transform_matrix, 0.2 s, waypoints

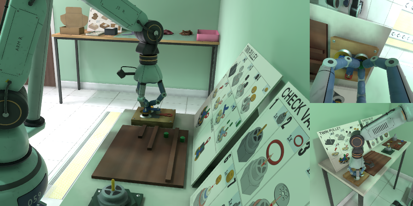R 330 251 40, 1 1 -100, 14 99 1, 9, tips 0 -13 131, 11 6 131, -11 6 131. Base. Camera 598 -665 397, -24 91 -34, 96 27 3
matrix: -0.990 0.139 0.008 0.330 0.139 0.990 0.006 0.251 -0.007 0.007 -1.000 0.040; gripper: 0.009; thumb: 0.000 -0.013 0.131; index: 0.011 0.006 0.131; middle: -0.011 0.006 0.131
base: 0.000 0.000 0.000

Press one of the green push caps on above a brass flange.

matrix: -0.990 0.139 0.008 0.331 0.139 0.990 0.003 0.250 -0.007 0.004 -1.000 0.040; gripper: 0.000; thumb: 0.000 -0.001 0.124; index: -0.005 -0.003 0.118; middle: 0.004 -0.003 0.119
